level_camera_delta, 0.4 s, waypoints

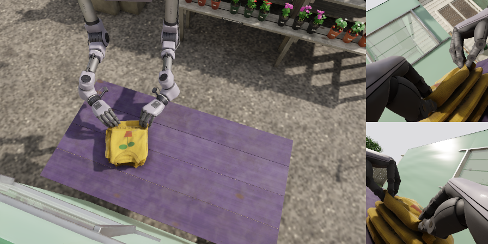R -315 1046 469, 55 66 -52, 39 -75 -54, 0, tips 14 39 125, 21 51 126, 5 53 127, -11 48 122, -28 48 109. L -190 1050 466, -43 67 -61, 44 74 50, 2, tips 16 -34 124, 21 -52 126, 5 -50 127, -11 -47 122, -28 -48 110. Base. Camera 1138, 1 91 41, 100 -1 0

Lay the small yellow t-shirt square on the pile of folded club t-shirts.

R500500500500500500529t501485499i502520500m500517498r498523501l496521501 L500500500500500500526t499511501i502480500m500482498r498478500l495478500 B500500500
